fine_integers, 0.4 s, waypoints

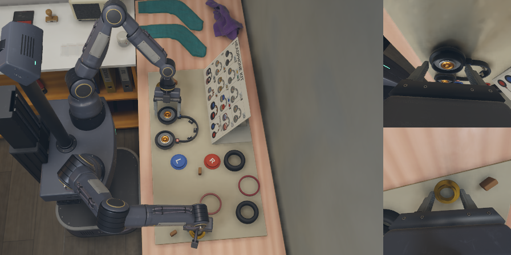R 509 -416 31, 0 0 -100, -99 15 0, 63. L 419 118 45, -7 -50 -86, 99 -14 0, 92. Base. Camera 441 -787 1706, 4 44 -90, 100 -8 1
50930,-41576,3060,20460,-23837,25,6258,41921,11839,4465,20723,17936,-5579,9156,0,0,0

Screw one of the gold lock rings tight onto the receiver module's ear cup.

50951,-41606,3053,20456,-23843,27,3858,41934,11845,4438,20702,17944,-5552,6756,6,1,4
